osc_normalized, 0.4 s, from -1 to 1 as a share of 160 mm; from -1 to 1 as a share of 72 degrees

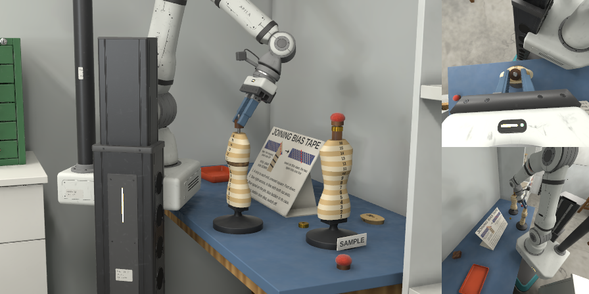R -80 -282 290, -28 45 -85, 85 53 0, 24. Base. Camera -1707 -550 495, 97 19 -17, 19 -98 1

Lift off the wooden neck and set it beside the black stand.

[-0.001, 0.001, 0.218, 0.000, 0.000, 0.000, 1.00, 0.000, 0.000, 0.000]
